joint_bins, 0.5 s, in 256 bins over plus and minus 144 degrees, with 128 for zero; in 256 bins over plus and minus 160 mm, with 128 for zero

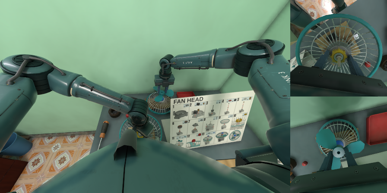R joints 95 29 -117 76 -80 68 -132, 544 -187 913, 0 -1 -100, -7 -100 1, 37. L joints 92 7 -116 113 81 -66 -120, 295 -17 883, 0 0 -100, 74 68 0, 58. Torso joints 440. Base. Head -8 48. Camera 107 -11 1367, 66 -9 -74, -14 -99 0

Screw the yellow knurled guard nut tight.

128 128 128 128 128 128 128 0 125 129 130 128 126 125 172 135 128 128 128 128 128 128
